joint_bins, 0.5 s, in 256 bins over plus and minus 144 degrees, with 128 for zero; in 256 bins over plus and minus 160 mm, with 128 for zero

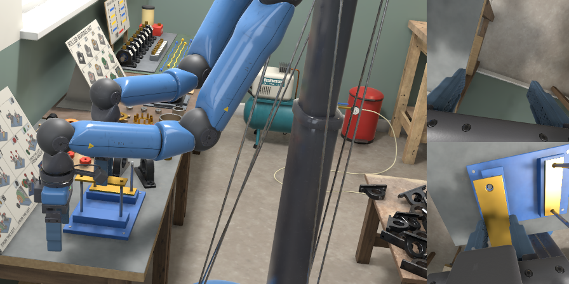R joints -45 30 68 0 -97 55, 455 160 139, 0 0 -100, -17 -99 0, 35. L joints 22 21 79 0 -100 -22, 531 398 130, 0 0 -100, 0 100 0, 94. Torso joints 781. Base. Camera 354 1441 832, -12 -90 -41, -99 9 9

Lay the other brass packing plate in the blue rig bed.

128 128 126 128 130 128 70 128 128 128 128 128 128 255 128 128 128 128
